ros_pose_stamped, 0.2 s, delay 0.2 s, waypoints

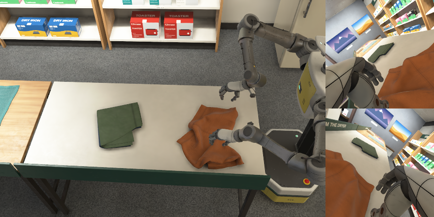R 551 1 145, 18 -2 -98, 96 -19 18, 44, tips 14 21 134, 25 80 135, 7 81 135, -11 81 131. L 617 316 155, 22 -5 -97, -94 27 -22, 44, tips 14 -20 134, 25 -81 135, 7 -81 135, -11 -81 131. Base. Camera 794 1270 1693, 7 -60 -79, -100 -7 -4
right_pose: {position: {x: 0.5510, y: 0.0013, z: 0.1453}, orientation: {x: 0.768, y: 0.634, z: 0.065, w: 0.067}}
right_gripper: {position: 0.0440}
right_thumb: {thumb_x: 0.0137, thumb_y: 0.0205, thumb_z: 0.1338}
right_index: {index_x: 0.0250, index_y: 0.0804, index_z: 0.1351}
right_middle: {middle_x: 0.0066, middle_y: 0.0811, middle_z: 0.1351}
right_ring: {ring_x: -0.0113, ring_y: 0.0809, ring_z: 0.1315}
left_pose: {position: {x: 0.6168, y: 0.3156, z: 0.1547}, orientation: {x: -0.599, y: 0.793, z: -0.086, w: 0.072}}
left_gripper: {position: 0.0442}
left_thumb: {thumb_x: 0.0136, thumb_y: -0.0203, thumb_z: 0.1339}
left_index: {index_x: 0.0249, index_y: -0.0807, index_z: 0.1352}
left_middle: {middle_x: 0.0066, middle_y: -0.0806, middle_z: 0.1353}
left_ring: {ring_x: -0.0113, ring_y: -0.0812, ring_z: 0.1312}
base: {forward: 0.0000, left: 0.0000, turn_left: 0.000}

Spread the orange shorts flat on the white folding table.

right_pose: {position: {x: 0.5672, y: -0.0055, z: 0.1520}, orientation: {x: 0.791, y: 0.608, z: 0.050, w: 0.055}}
right_gripper: {position: 0.0436}
right_thumb: {thumb_x: 0.0136, thumb_y: 0.0208, thumb_z: 0.1337}
right_index: {index_x: 0.0249, index_y: 0.0802, index_z: 0.1351}
right_middle: {middle_x: 0.0067, middle_y: 0.0814, middle_z: 0.1354}
right_ring: {ring_x: -0.0112, ring_y: 0.0810, ring_z: 0.1314}
left_pose: {position: {x: 0.6513, y: 0.2994, z: 0.1614}, orientation: {x: -0.568, y: 0.817, z: -0.080, w: 0.063}}
left_gripper: {position: 0.0448}
left_thumb: {thumb_x: 0.0138, thumb_y: -0.0198, thumb_z: 0.1335}
left_index: {index_x: 0.0246, index_y: -0.0815, index_z: 0.1351}
left_middle: {middle_x: 0.0066, middle_y: -0.0805, middle_z: 0.1353}
left_ring: {ring_x: -0.0112, ring_y: -0.0809, ring_z: 0.1317}
base: {forward: 0.0003, left: 0.0002, turn_left: 0.000}
